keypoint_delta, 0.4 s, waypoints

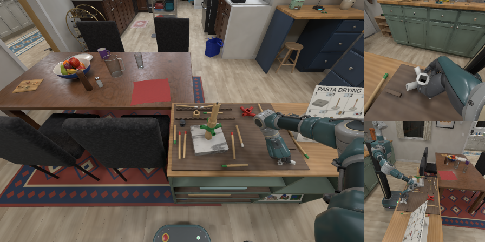R 491 625 298, 56 83 0, -1 0 -100, 20, tips 15 22 124, 15 70 125, 7 44 66, -10 40 59, -21 40 53. Base. Head 0 50. Camera 668, 0 77 64, 100 0 0

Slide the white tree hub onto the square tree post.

R468431511502500454490500485t504538485i506463484m500501496r499502497l500501499 B500500500 E499500
